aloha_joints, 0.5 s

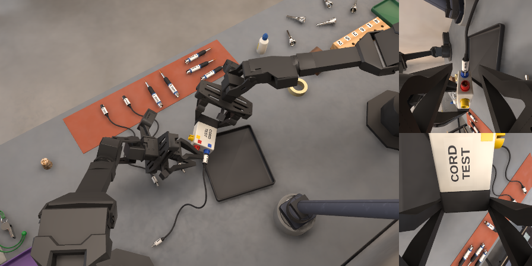R joints 63 35 66 5 55 103, 316 73 99, 12 40 -91, 63 67 38, 58. L joints 29 4 133 74 70 -41, 230 165 122, -39 -82 -42, 15 39 -91, 40. Camera -51 368 936, 37 -27 -89, -52 -85 5
[0.505, 0.064, 2.314, 1.299, 1.228, -0.717, 0.60, 1.107, 0.611, 1.144, 0.083, 0.961, 1.790, 0.87]

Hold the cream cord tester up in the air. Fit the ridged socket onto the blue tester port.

[0.389, 0.012, 2.306, 1.217, 1.320, -0.697, 0.60, 1.132, 0.574, 1.206, 0.057, 1.097, 1.826, 0.80]
